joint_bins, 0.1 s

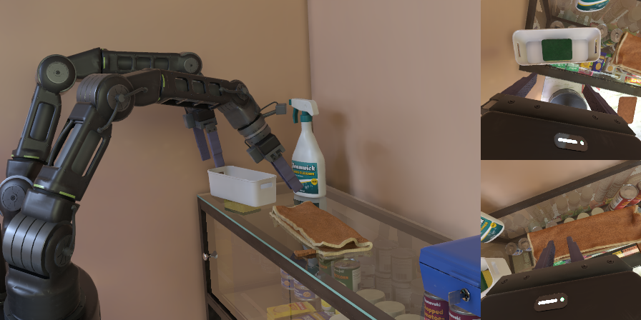R joints -48 40 -30 75 -20 51 39, 670 -16 97, 52 -7 -85, -13 -99 1, 30. L joints -29 16 -31 82 -12 73 0, 557 267 129, 19 0 -98, 1 -100 1, 110. Torso joints 536. Camera -9 -1569 490, 33 93 -19, 94 -34 -6

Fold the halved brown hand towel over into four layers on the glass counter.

137 146 136 96 137 148 122 70 128 128 128 128 128 128 128 255 128
